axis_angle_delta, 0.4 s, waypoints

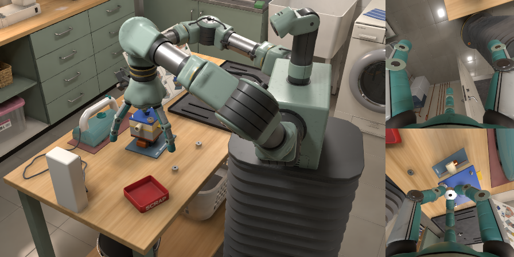R 576 -147 207, 0 0 -100, 38 -93 0, 20, tips 0 -17 146, 17 9 147, -15 10 147. L 347 356 476, 0 0 -100, 0 -100 0, 142, tips 0 82 147, 71 -41 147, -71 -41 147. Base. Camera 12 1121 1060, 23 -79 -57, -96 -28 0

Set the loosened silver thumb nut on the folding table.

right position: -8.3 1.8 -4.3; rotation: 0.00 0.00 -1.00 54.1; gripper: 0.5; thumb: 0.0 1.0 -0.5; index: -2.1 -0.8 -1.1; middle: 1.9 -0.7 -1.0
left position: 0.0 0.0 0.0; rotation: 0.75 -0.65 0.13 0.1
base: 0.0 0.0 0.0
